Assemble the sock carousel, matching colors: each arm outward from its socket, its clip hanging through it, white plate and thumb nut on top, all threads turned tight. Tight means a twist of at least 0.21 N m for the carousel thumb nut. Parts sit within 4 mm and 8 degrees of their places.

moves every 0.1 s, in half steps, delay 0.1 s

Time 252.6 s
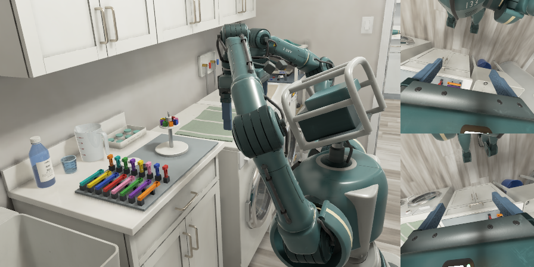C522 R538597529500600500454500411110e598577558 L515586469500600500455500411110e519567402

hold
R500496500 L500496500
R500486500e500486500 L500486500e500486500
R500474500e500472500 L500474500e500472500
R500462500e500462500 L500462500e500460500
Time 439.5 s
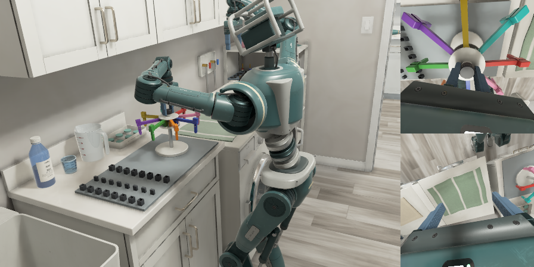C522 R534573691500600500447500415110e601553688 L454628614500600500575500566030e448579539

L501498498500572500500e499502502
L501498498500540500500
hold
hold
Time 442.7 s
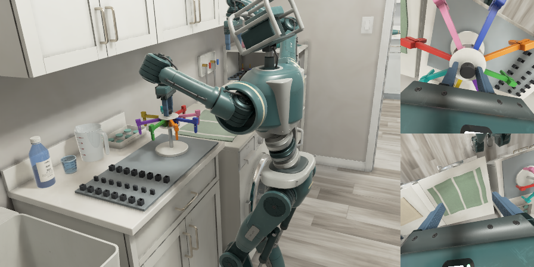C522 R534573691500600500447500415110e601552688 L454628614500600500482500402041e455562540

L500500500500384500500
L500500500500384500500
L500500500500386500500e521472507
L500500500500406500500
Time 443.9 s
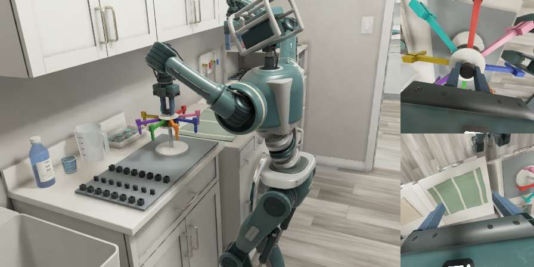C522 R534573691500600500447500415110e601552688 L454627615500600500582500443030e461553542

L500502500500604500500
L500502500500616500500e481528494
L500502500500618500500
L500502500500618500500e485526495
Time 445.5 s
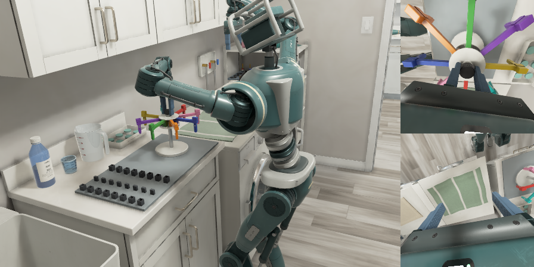C522 R534572690500600500447500415110e601552688 L454628614500600500426500568030e450572539

L501502503500616500500
L502502501500604500500e495514502
L502502501500590500500
L502502501500576500500
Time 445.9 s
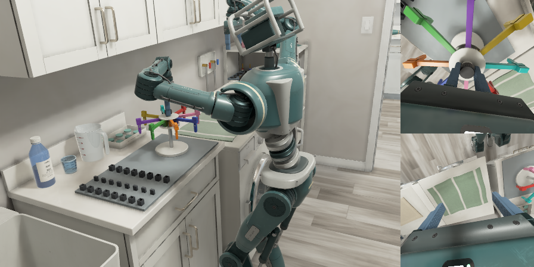C522 R534572690500600500447500415110e601552688 L454628614500600500495500600030e448576539

L502502501500564500500
L502502501500552500500e499504497
L502502501501540498500
L502502501501524498500
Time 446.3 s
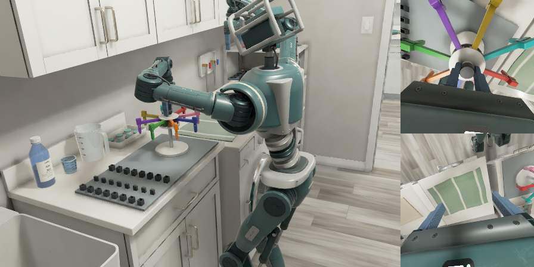C522 R534573691500600500447500415110e601552688 L454628614500600500535500594030e448578540

L502502501500512500500
hold
hold
L502502501500506500500
L502502501500516500500
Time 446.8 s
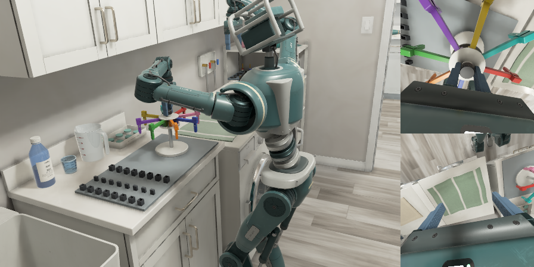C522 R534573690500600500447500415110e601552688 L454628614500600500541500591030e448578540

L502502501500528500500
L502502501500544500500
L500502500500556500500
L500502500500564500500e499504502
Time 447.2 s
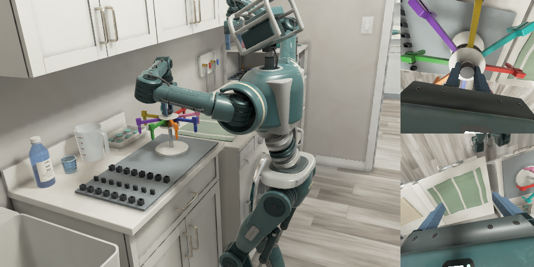C522 R534572690500600500447500415110e601552688 L454628614500600500556500583031e448579540

L500502500500564500500
L500502500500552500500
L500500500500538500500
L500500500500520500500
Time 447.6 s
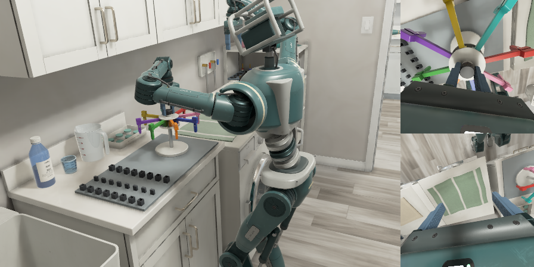C522 R534573690500600500447500415110e601553688 L454628614500600500584500554031e447580540

hold
hold
L500500500500504500520
hold
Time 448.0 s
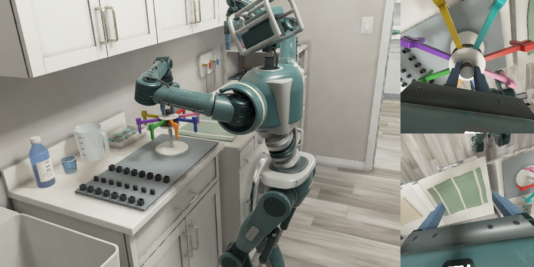C522 R534573691500600500447500415110e601552688 L454628614500600500588500548030e447581540

hold
hold
hold
hold
hold
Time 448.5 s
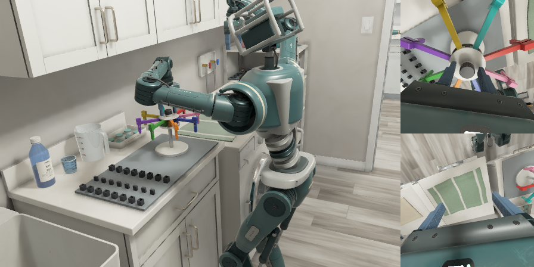C522 R534573690500600500447500415110e601552688 L454628614500600500589500546051e447581540

L500490500
L500474500
L503444499
L509422495500500500524e513460501
L529426489e513458495
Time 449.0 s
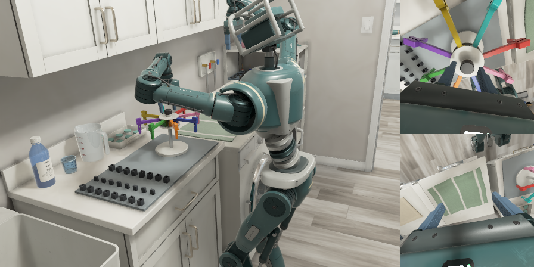C522 R534573690500600500447500415110e601552688 L454622614500600500589500546051e448578540

L552448481e510470491
L581476470e506480485
L603492460e505482483
L611500455e506480485
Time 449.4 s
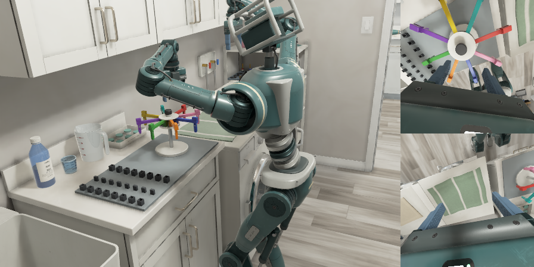C522 R534573691500600500447500415110e601553688 L465611611500600500589500546075e450571538

L609502456e508480492
L590502465e509480500
L564502473
L537502486
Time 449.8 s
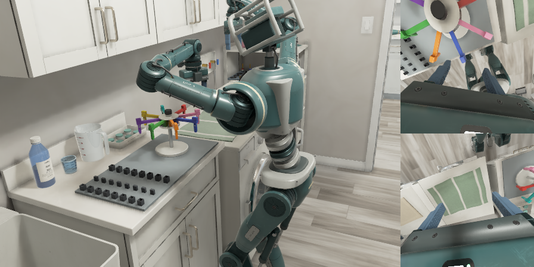C522 R534573690500600500447500415110e601552688 L487610602499600500589500546075e452567537

L516502494
hold
hold
hold
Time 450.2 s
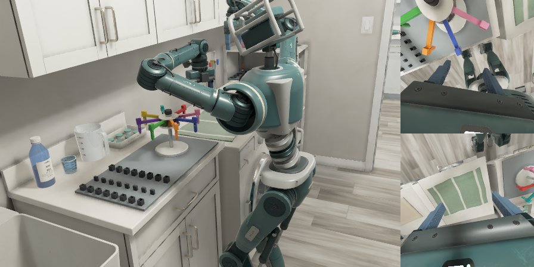C522 R534573690500600500447500415110e601552688 L492611601500600500589500546075e452566537

hold
hold
hold
hold
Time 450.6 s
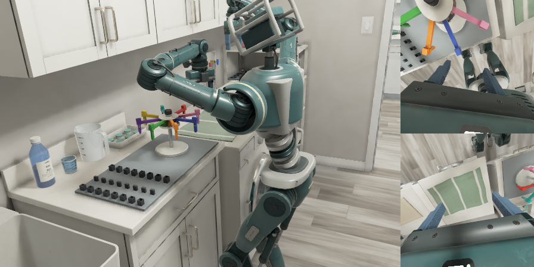C522 R534573690500600500447500415110e601552688 L491611601500600500589500546075e452566537

hold
hold
hold
hold
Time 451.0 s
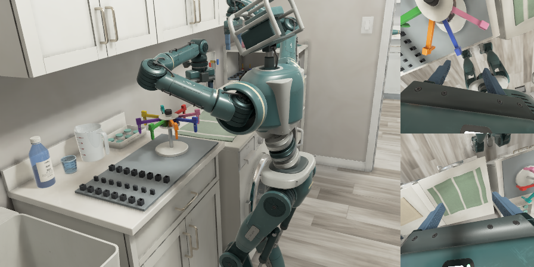C522 R534573690500600500447500415110e601552688 L491611601500600500589500546075e452566537

done
